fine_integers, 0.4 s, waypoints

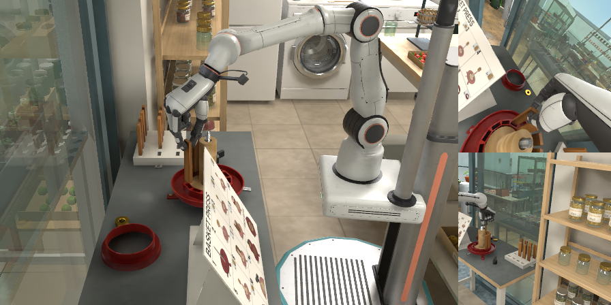R 608 274 216, 1 0 -100, 79 62 1, 0, tips 22 54 176, 23 82 178, 9 64 89, -14 61 79, -31 59 72. Base. Camera 389 1469 870, 7 -87 -49, -99 -10 2
60806,27364,21567,13724,28178,78,0,2165,5407,17588,2335,8155,17770,940,6385,8913,-1418,6106,7922,-3127,5948,7179,0,0,0

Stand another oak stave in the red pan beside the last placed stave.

60729,27237,20889,13759,28204,21,0,2365,6107,17388,2441,7342,17517,933,6353,8902,-1438,6145,7893,-3058,5915,7223,2,5,-1
